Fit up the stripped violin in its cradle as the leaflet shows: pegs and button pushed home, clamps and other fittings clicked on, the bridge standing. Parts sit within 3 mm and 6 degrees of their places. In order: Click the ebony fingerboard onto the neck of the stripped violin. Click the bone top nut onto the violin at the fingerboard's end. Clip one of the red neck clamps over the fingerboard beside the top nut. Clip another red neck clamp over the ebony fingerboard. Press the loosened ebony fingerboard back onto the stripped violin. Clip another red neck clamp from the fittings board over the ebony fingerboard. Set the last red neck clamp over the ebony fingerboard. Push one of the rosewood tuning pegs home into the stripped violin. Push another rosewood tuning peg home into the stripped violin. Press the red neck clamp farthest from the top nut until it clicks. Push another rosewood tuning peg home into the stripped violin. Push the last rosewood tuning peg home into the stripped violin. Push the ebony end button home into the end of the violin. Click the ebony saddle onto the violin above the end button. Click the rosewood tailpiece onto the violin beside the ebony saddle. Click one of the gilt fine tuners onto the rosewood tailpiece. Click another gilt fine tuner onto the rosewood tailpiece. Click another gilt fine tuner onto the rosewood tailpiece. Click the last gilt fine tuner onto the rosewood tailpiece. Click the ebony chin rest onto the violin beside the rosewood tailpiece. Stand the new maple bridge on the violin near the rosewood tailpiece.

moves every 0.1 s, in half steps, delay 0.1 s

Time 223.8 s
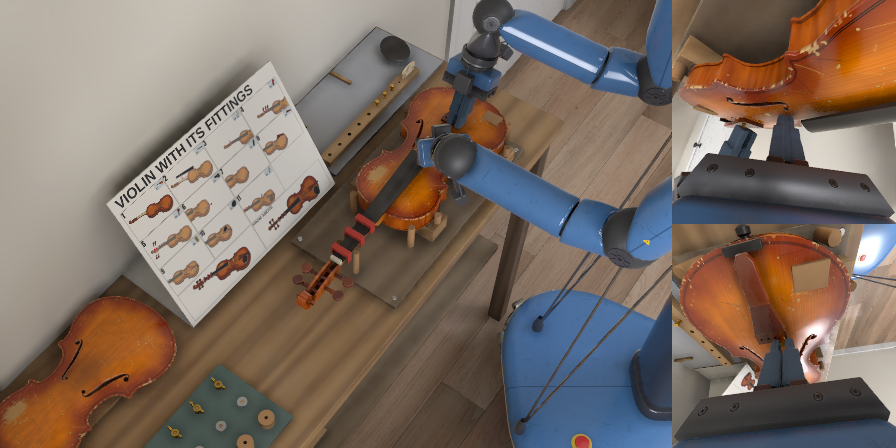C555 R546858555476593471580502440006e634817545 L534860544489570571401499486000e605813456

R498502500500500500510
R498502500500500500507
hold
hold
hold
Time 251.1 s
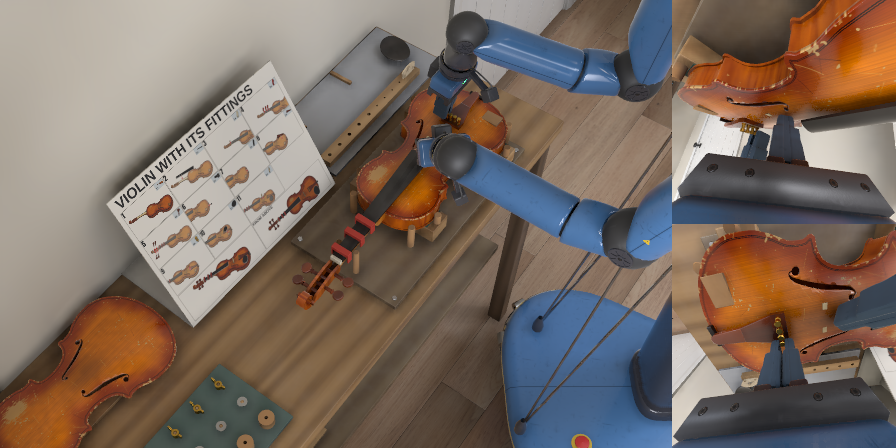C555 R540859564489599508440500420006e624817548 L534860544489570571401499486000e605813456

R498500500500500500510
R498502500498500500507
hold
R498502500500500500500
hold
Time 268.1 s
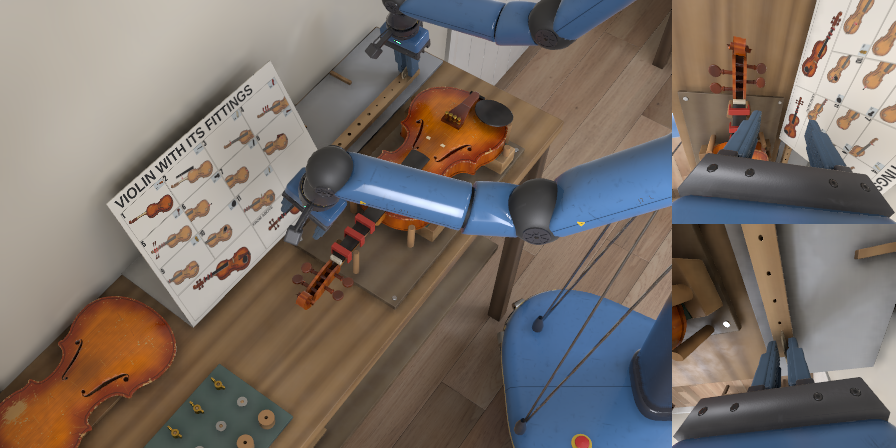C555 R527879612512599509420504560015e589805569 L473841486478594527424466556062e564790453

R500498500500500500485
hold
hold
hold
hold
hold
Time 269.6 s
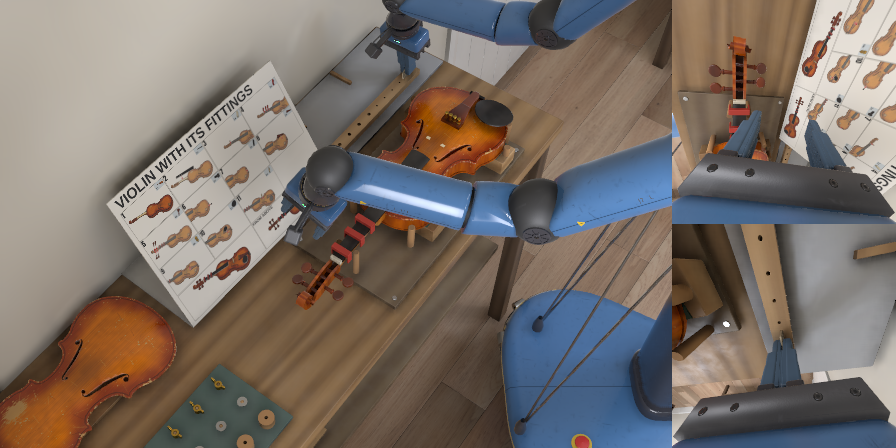C555 R527878612512599509420504560001e589805569 L473841486478594527424466556062e564790453

R504434480500488500500
R508416461500474500500
R510414439500458500500
R511426423500446498500
R513446415500440498500
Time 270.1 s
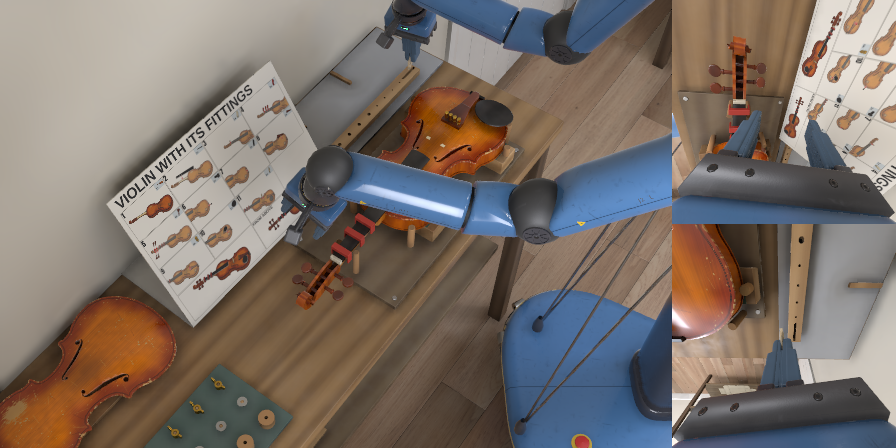C555 R528859602509599512408504539001e594809564 L473841486478594527424466556062e564790453

R513466413498438500500
R513484413498438500500
R514494411500438498500
R513498413500440500500
R515498413498440500500
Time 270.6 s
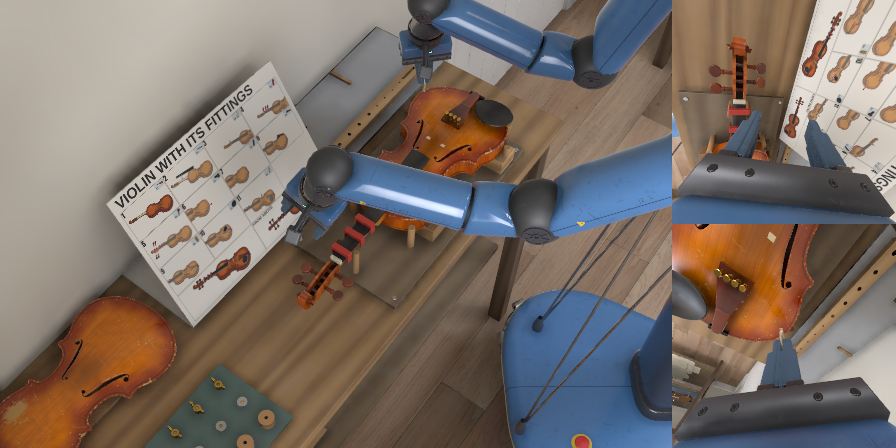C555 R532852578501599515402504482001e605814553 L473841486478594527424466556062e564790453

R515496413498438500500
R513496413498438500500
R513498413500440500500
R512502417500444500500
R508512438498458500500
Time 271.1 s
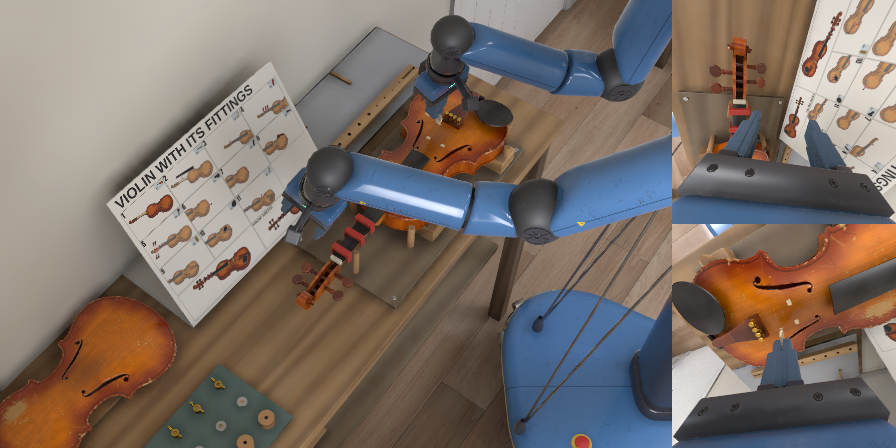C555 R536851554493599514428504431001e615816547 L473841486478594527424466556062e564790453

R505520464498476500500
R503514486498488500500
hold
R500500500
hold
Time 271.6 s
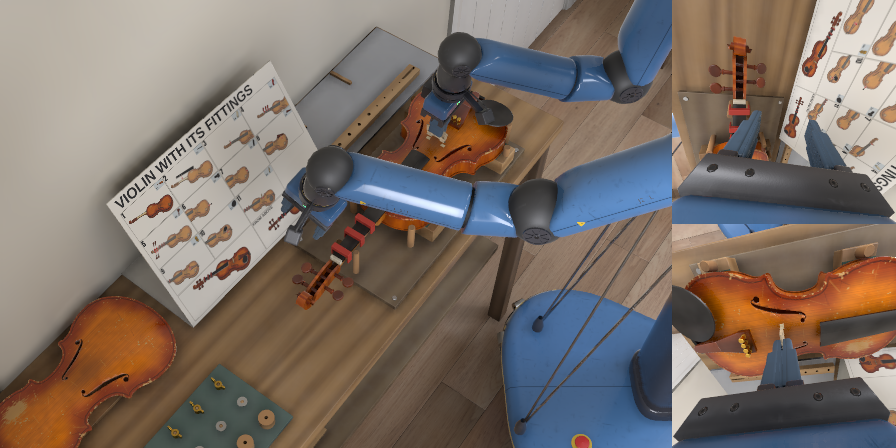C555 R536854547491599511441504419001e619817546 L473841486478594527424466556062e564790453

hold
hold
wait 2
R500506502498502500500
R500514502496502499500
R500514500
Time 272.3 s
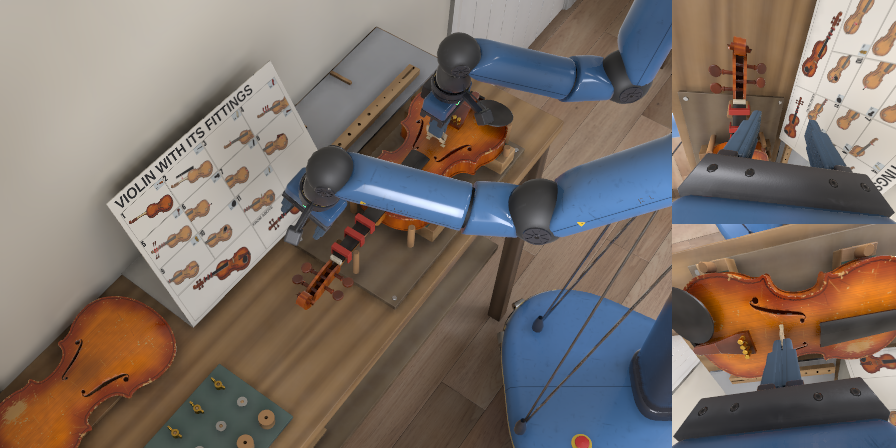C555 R536855547491599510440503420001e619817546 L473841486478594527424466556062e564790453

R500512500
R500508500
R502506500
hold
R502506500498500498500
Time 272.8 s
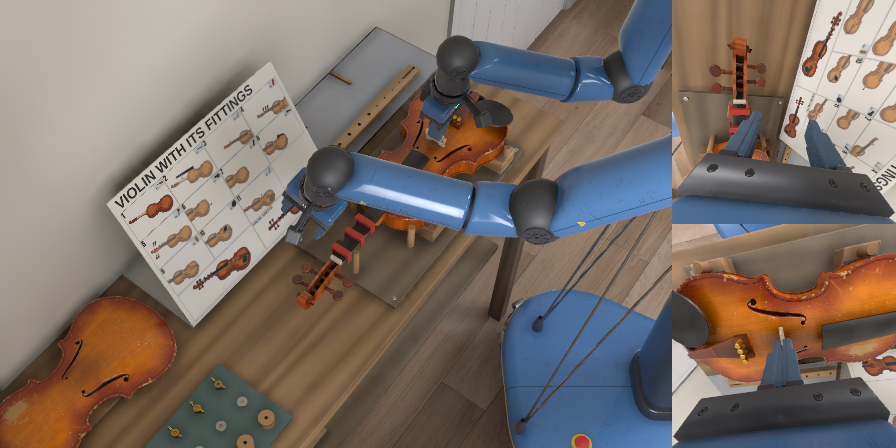C555 R536857548491599509440502420001e619817547 L473841486477594527424466556062e564790453

hold
hold
R502498500
R502492500
R500490500
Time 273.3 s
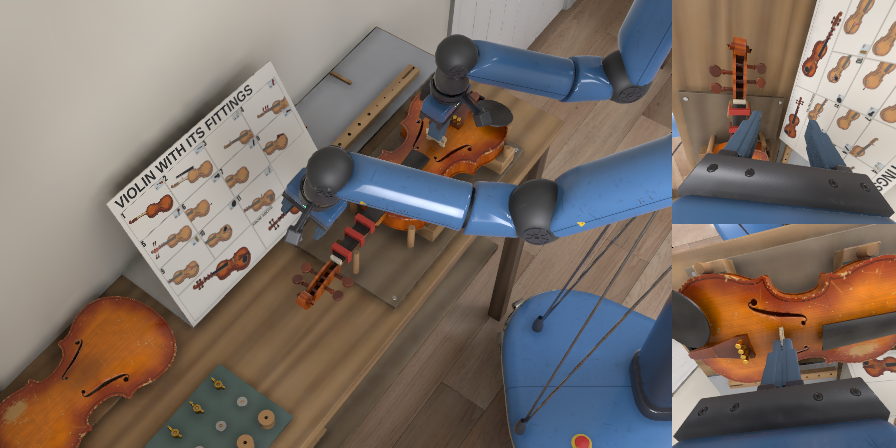C555 R536857548492599509440502420001e619817547 L473841486478594527424466556062e564790453

hold
hold
hold
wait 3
R500504500498500498500
R500508500499502496500
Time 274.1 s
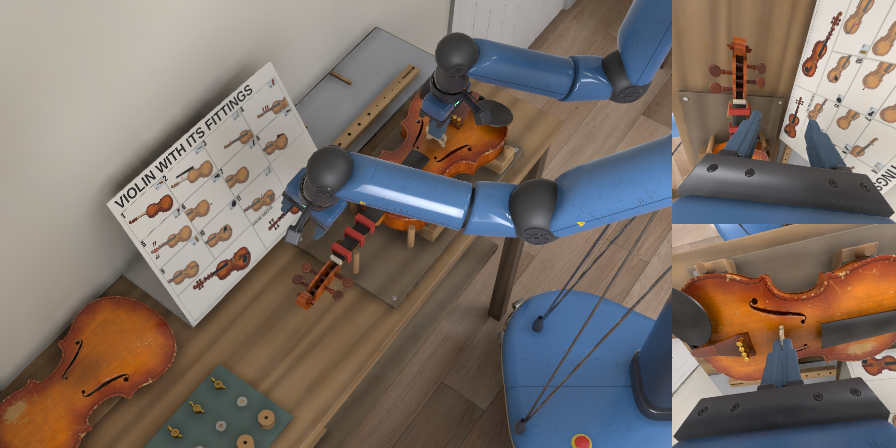C555 R536856548493599509440502420001e618817547 L473841486478594527424466556062e564790453

R500508500499502496500
R500506500
hold
hold
R500504500500500500512
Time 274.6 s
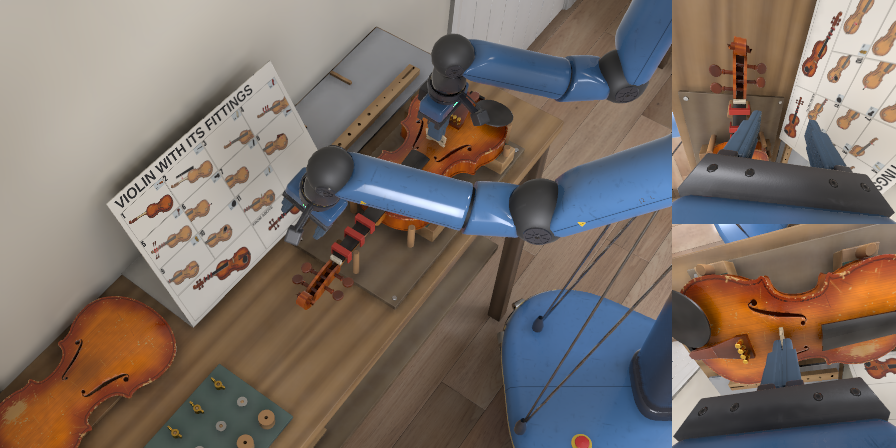C555 R536857548495600508439503421001e617817547 L473841486477594527424466556062e564790453

hold
hold
hold
hold
hold
hold
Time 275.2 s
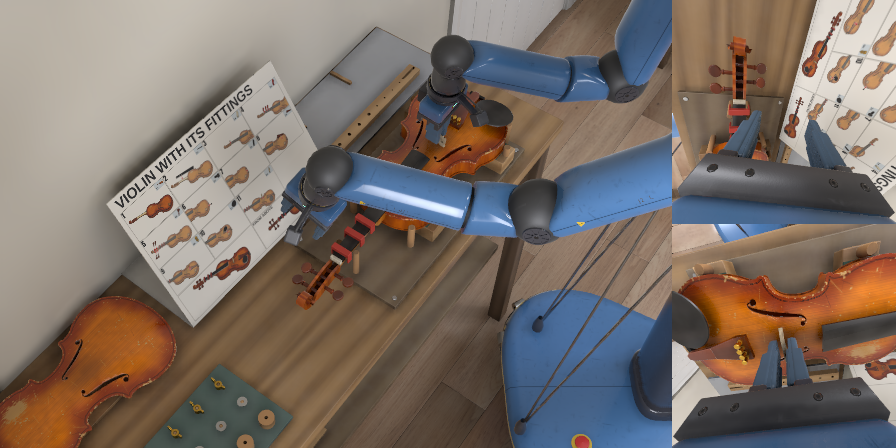C555 R536858548495600508439503421013e617817547 L473841486478594527424466556062e564790453

hold
hold
hold
hold
hold
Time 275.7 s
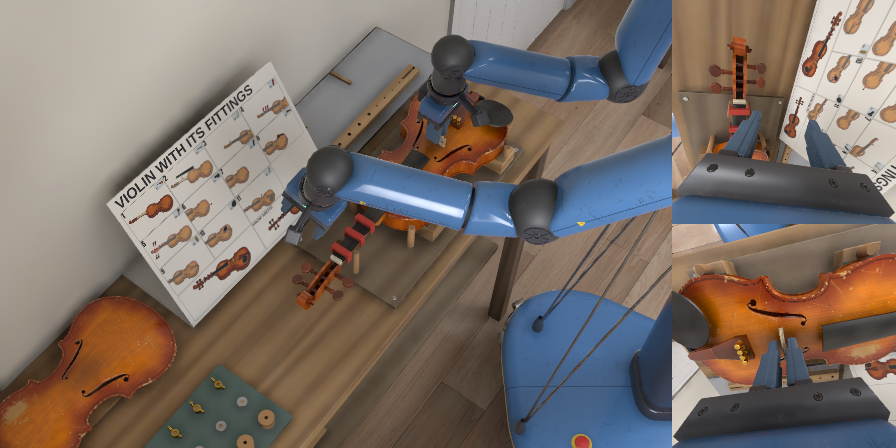C555 R536858548495600508439503421013e617817547 L473841486478594527424466556062e564790453

hold
R502484500
R503470505500500500540
R514464523502500502540
R528468546503500505540
R538474567503500507540
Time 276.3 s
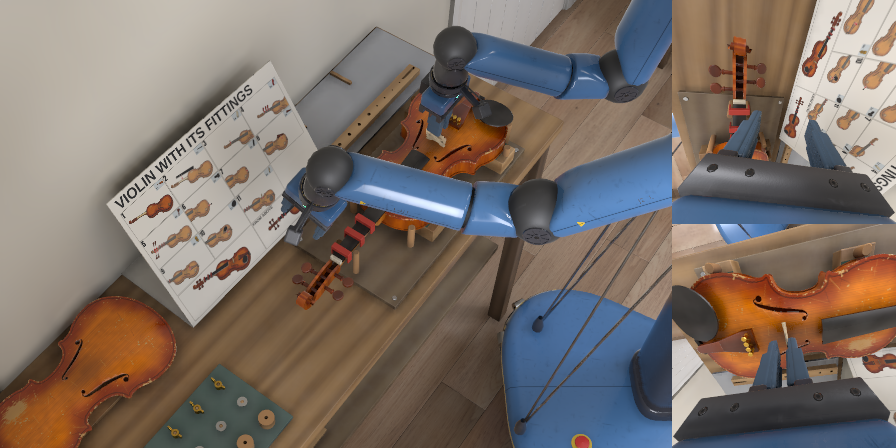C555 R537852550494599508439503421015e618817547 L473841486478594527424466556062e564790453

R542478578503500507532
R545482580505500507500
R543482580505500507500
R544482578505500507500
R540484573505500507500
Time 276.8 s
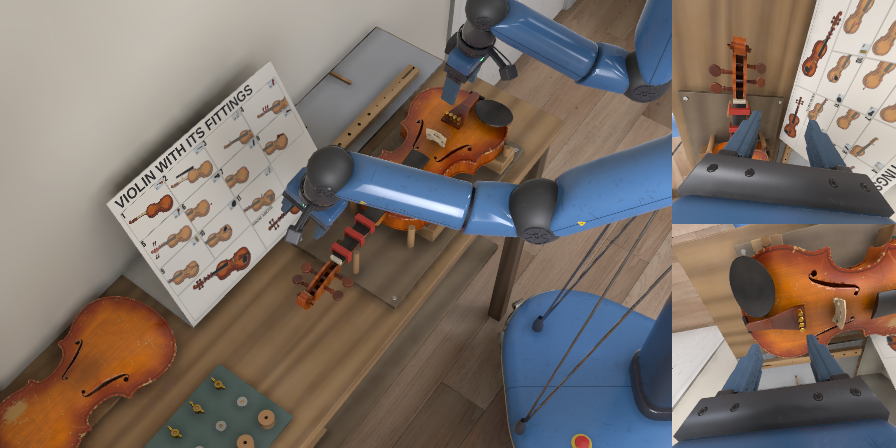C555 R549846570487599511439501421062e629817547 L473841486478594527424466556062e564790453

R531488557505500505500
R521492537504500503500
R509496518
R503498505502500500500
hold
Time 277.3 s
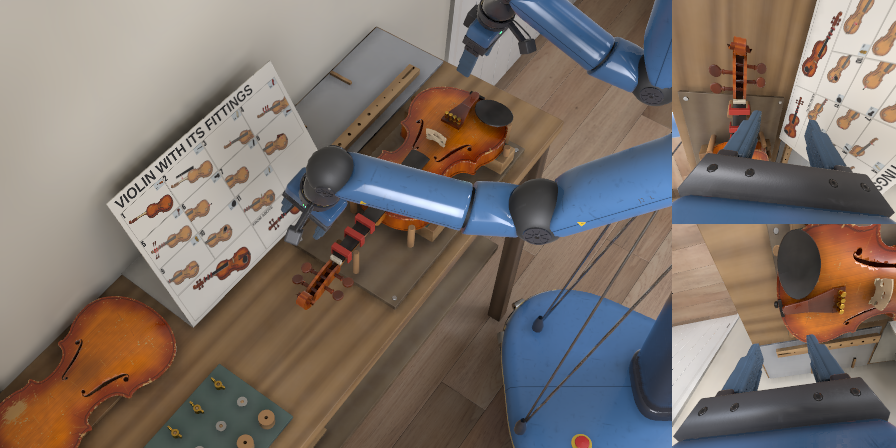C555 R556844583483598513439500420062e633817545 L473841486478594527424466556062e564790453

hold
hold
R500500500
hold
hold
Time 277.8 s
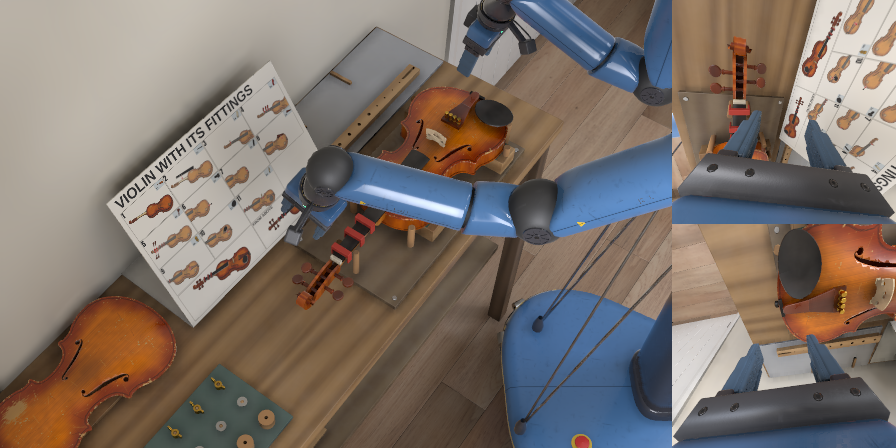C555 R556843583483598514439501420062e633817545 L473841486478594527424466556062e564790453

hold
hold
hold
hold
hold
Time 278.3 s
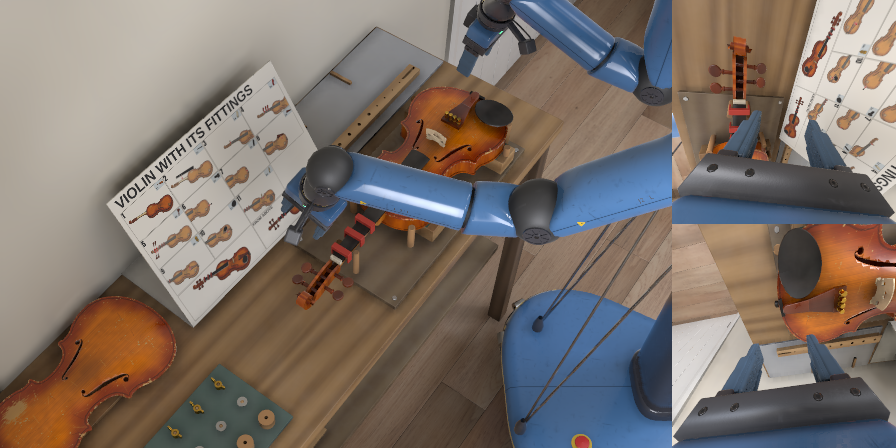C555 R556844583483598514439501420062e633817545 L473841486478594527424466556062e564790453

done
